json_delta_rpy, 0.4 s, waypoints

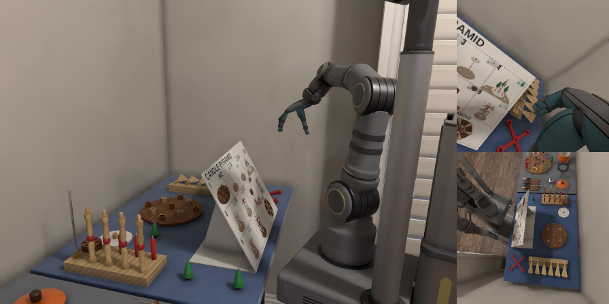R 326 -222 323, 0 0 -100, 100 0 0, 81, tips 13 -10 103, 18 89 104, 3 90 105. Base. Camera -136 845 537, 55 -80 -25, -82 -57 0

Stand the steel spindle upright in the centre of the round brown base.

{"arm": {"position": {"x": -0.2, "y": 0.2, "z": 102.5}}}
